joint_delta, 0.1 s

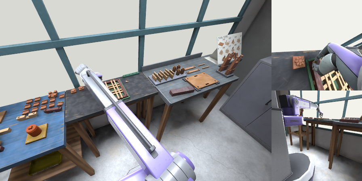R joints -16 95 272 -32 -77 63, 861 135 867, 0 0 -100, 71 -71 0, 0, tips 15 37 121, 16 63 122, 7 32 70, -8 29 64, -17 31 57. Torso joints 501. Base. Camera 33 138 1487, 67 -30 -68, -41 -91 0

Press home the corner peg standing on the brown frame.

R500499500500501501500t501509496i501492498m500500500r500500499l501500501 B500500500
